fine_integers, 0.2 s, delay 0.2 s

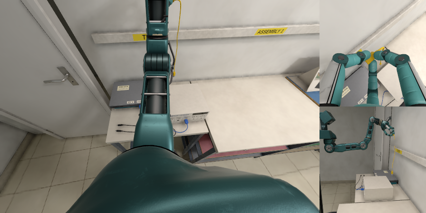R 660 -246 1372, 49 -56 -67, -87 -25 -42, 9, tips 0 -14 151, 10 6 150, -12 7 151. Base. Head -17 55. Camera 99 -21 1467, 55 -17 -82, -30 -96 0
65979,-24573,137151,20737,-18574,12232,929,0,-1395,15090,970,560,15046,-1186,685,15090,0,0,0,-3004,9601

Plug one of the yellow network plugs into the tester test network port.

65971,-24569,137164,20735,-18570,12235,0,-200,-86,14468,561,555,14861,314,-1015,13792,8,0,3,-2974,9585
